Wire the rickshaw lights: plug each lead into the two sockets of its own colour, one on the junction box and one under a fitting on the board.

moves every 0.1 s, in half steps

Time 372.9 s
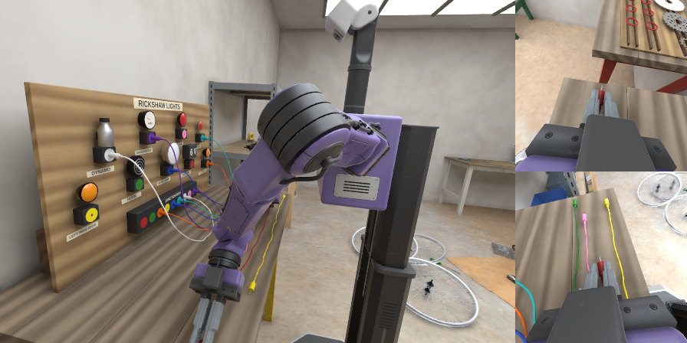C513 R519602524515564575598500480012e517511546 L477601340481565426403500525012e512505328

R455424501500462500500 L485420578498534500500
R445432501502458500500 L480436596498540500500
R437444502502456500500 L475454609498544500500
R431450502500456500500 L474466615500544500500
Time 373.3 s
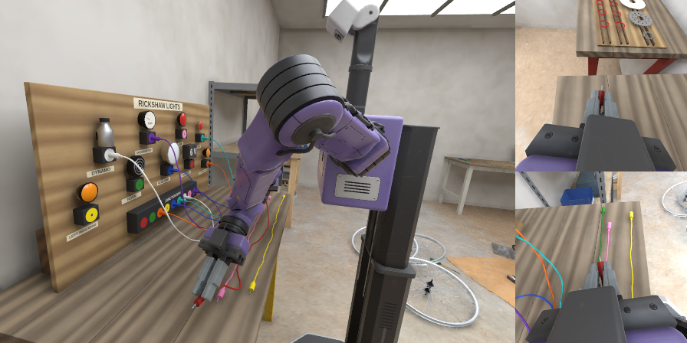C513 R510589524496564577600500505012e519497544 L474589356465564432411500546012e508497334

R428454498500456500500 L475470619500546500500e449478561
R428456496500456500500 L475472621502546500500
R426460496500456502500e524462507 L473472622502546500500
R426460496500456502500e527466515 L471472622502546500500
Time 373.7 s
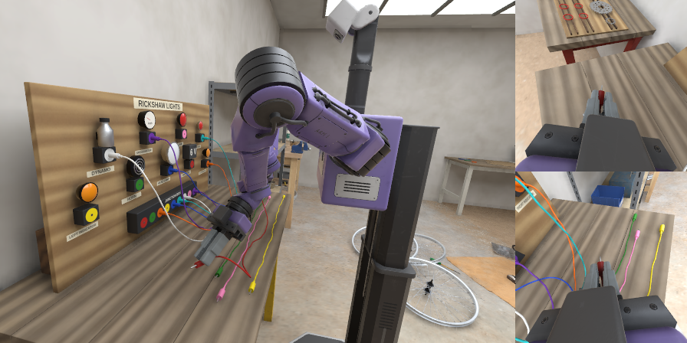C513 R497581524476564573595500532012e523488544 L469584378447564444427501569012e499493346

R426460496500456502500 L475472621500546500500
R426460496500456500500 L479472620500546500500
R426460496500456500500 L483476618500546500500
R426460496500456500500 L480478616502546500500e481494547
